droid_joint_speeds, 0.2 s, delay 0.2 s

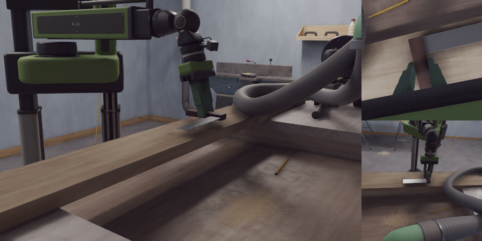R joints -49 40 -1 -75 4, 469 468 142, 19 19 -96, 71 -71 0, 28. Torso joints 764. Camera 1450 250 346, -96 14 -22, 15 99 0

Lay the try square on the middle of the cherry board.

[0.00, 0.001, 0.00, 0.00, 0.00, 1.00, -0.024]
